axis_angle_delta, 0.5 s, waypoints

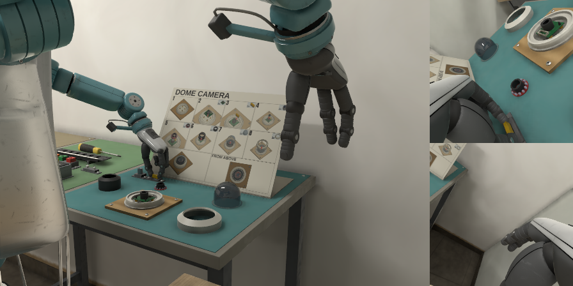R 313 -473 274, 0 0 -100, 100 0 0, 96, tips 15 -12 123, 21 106 124, 4 106 125. L 553 209 22, 0 0 -100, -24 97 0, 7, tips 15 -31 123, 16 -62 125, 6 -43 72. Base. Camera -136 -744 392, 68 69 -23, 71 -70 1

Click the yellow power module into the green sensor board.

right position: 0.0 0.0 0.0
left position: -1.2 -1.3 3.9; gripper: 0.0; thumb: 0.1 -1.6 -0.5; index: 0.2 1.4 -0.4; middle: 0.0 0.0 -0.5
base: 0.0 0.0 0.0
